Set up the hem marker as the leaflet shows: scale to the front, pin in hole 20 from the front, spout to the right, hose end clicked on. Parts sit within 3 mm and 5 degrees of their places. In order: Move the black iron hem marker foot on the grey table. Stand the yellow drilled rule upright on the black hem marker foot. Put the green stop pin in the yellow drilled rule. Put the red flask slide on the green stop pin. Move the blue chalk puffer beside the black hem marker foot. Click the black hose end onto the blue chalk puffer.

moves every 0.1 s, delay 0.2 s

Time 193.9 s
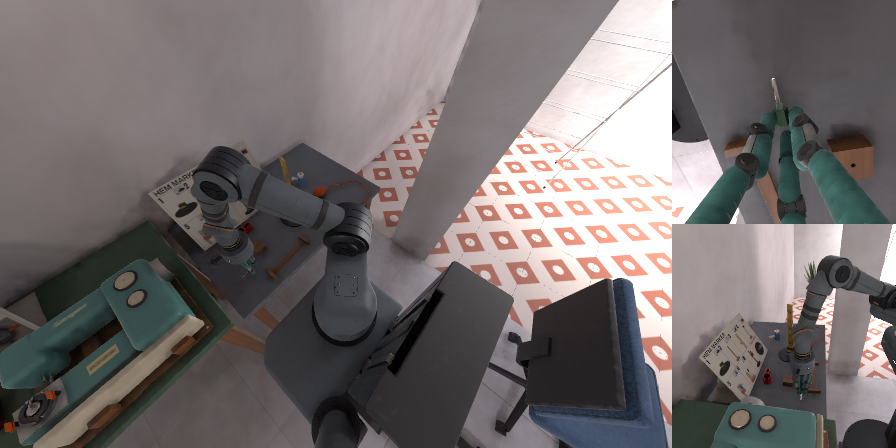C555 R417705341499600500401499515018e445579335

hold
hold
Re505504500
Re509505499
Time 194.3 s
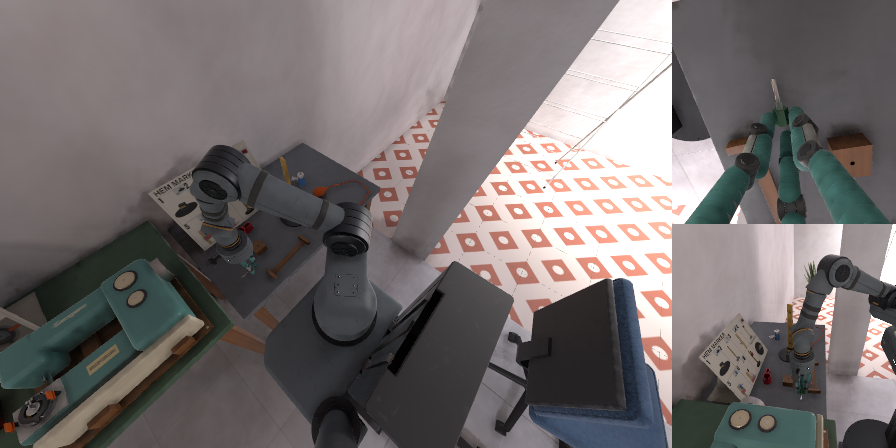C555 R418705341500600500401500515018e445579335

R503499502501495502500
R511499505502483506500e520495499
R518498508504473509500e527491501
R521497509505469511500e528490503
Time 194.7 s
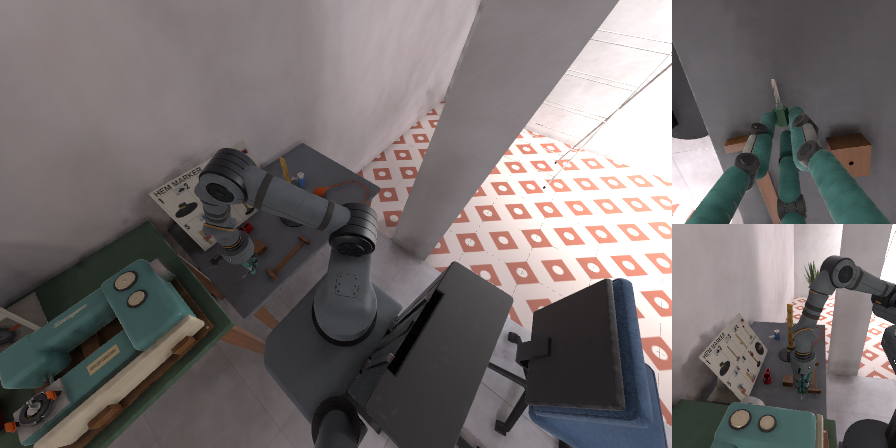C555 R420706342496600502400496504018e451580335

R520496510506469511500e528490503
R519496510507470510500e532494503
R519496510509470510500e535497502
R520495509510470510500e534501502
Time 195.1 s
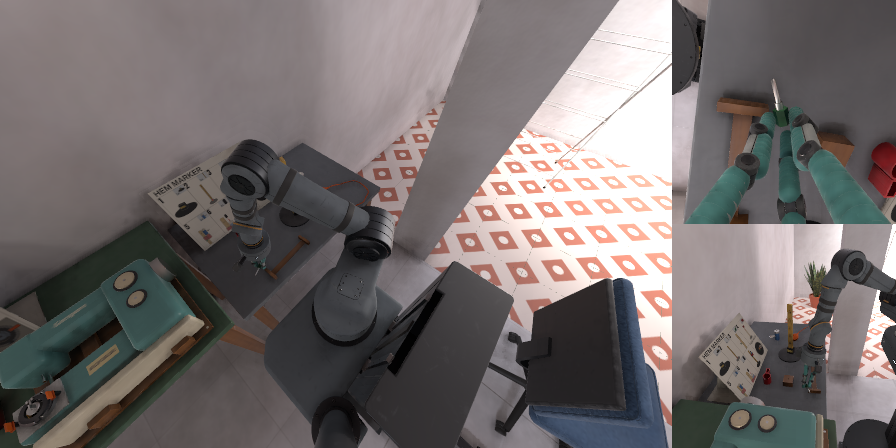C555 R428704346479598506411483458018e464576336

R519495512512471510500e531501505
R517494513514471510500e524500509
R515493515516473509500e515500513
R513492518519474508500e511502515
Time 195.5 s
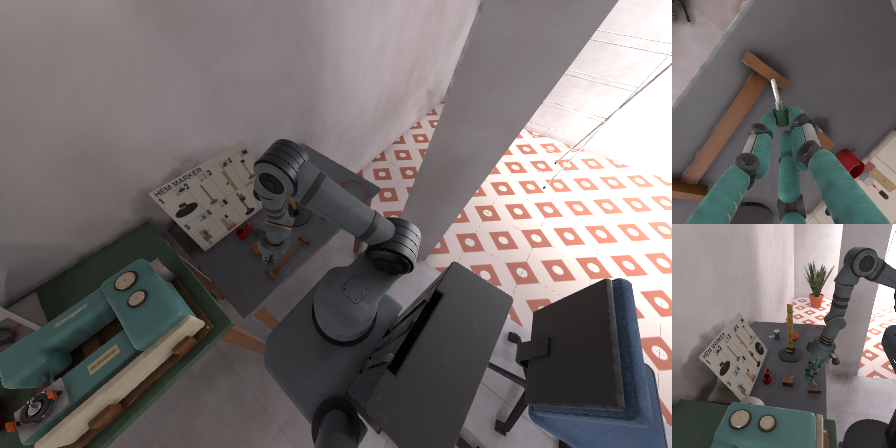C555 R436702351461591510441483421018e477576338

R511491520521475507500e508504517
R509489521523477506500
R507487523525479504500
R505487524527481503500
